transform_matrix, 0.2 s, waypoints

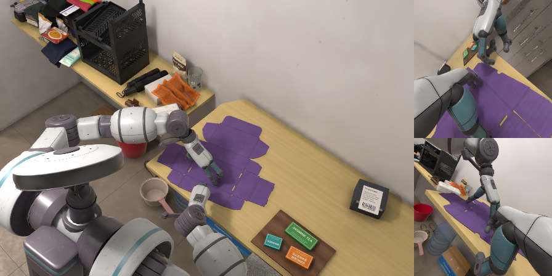R 494 -75 928, 31 9 -95, 91 27 32, 35, tips 23 20 140, 23 96 141, 8 54 93. L 635 13 929, 21 -1 -98, 12 99 2, 119, tips 23 27 145, 37 -141 148, 6 -140 149. Base. Camera -293 -599 2486, 53 34 -77, 57 -82 3
right matrix: -0.284 0.907 0.310 0.494 0.959 0.270 0.089 -0.075 -0.003 0.322 -0.947 0.928; gripper: 0.035; thumb: 0.023 0.020 0.140; index: 0.023 0.096 0.141; middle: 0.008 0.054 0.093
left matrix: -0.969 0.125 0.215 0.635 0.126 0.992 -0.009 0.013 -0.214 0.018 -0.977 0.929; gripper: 0.119; thumb: 0.023 0.027 0.145; index: 0.037 -0.141 0.148; middle: 0.006 -0.140 0.149
base: 0.000 0.000 0.000

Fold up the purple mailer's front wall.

right matrix: -0.284 0.908 0.308 0.493 0.959 0.270 0.088 -0.075 -0.003 0.320 -0.947 0.926; middle: 0.008 0.054 0.092
left matrix: -0.971 0.107 0.214 0.637 0.111 0.994 0.003 0.016 -0.212 0.027 -0.977 0.934; thumb: 0.021 0.035 0.139; index: 0.032 -0.152 0.138; middle: 0.006 -0.151 0.140
